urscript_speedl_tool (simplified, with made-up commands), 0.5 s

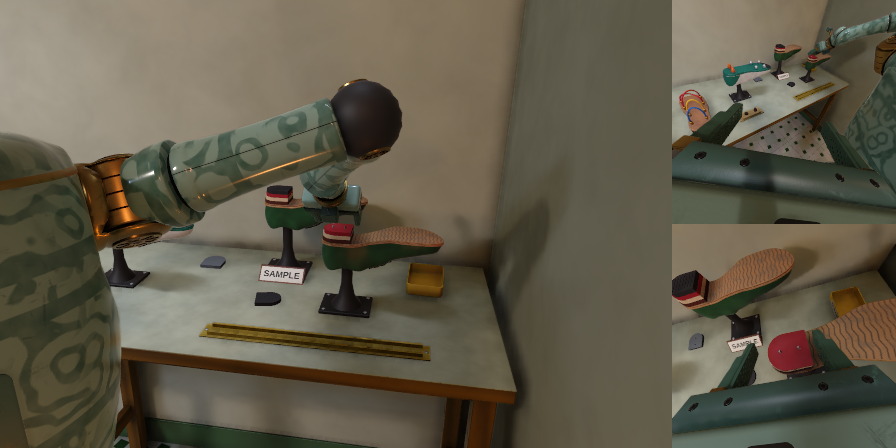R 10 359 1017, 12 67 73, 98 1 -18, 77. L -723 230 660, 73 33 60, 62 7 -78, 110. Base. Camera 576, 1 34 94, 100 -2 0

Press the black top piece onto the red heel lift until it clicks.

right: speedl(in_tool([0.052, -0.100, -0.042, -0.41, -0.01, 0.36]), a=5)
right: rq_move(77)
left: speedl(in_tool([0.000, 0.000, 0.000, 0.00, 0.00, 0.00]), a=5)
left: rq_move(0)
set_base([0.000, 0.000, 0.000])
